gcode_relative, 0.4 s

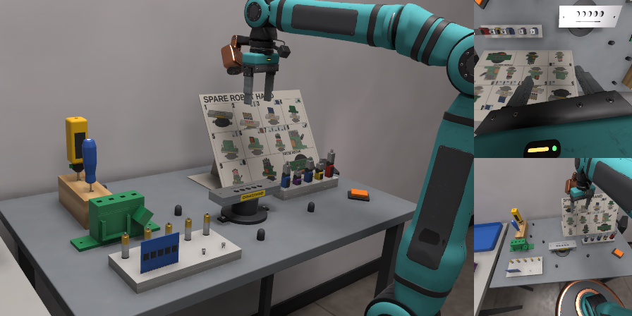R 531 123 278, 0 -1 -100, -32 95 -1, 82. Camera -465 864 474, 79 -54 -29, -55 -83 7

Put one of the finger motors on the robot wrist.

G91 G1 X-54.8 Y69.2 Z-38.6 A-0.2 B-0.2 C8.4 S27.7
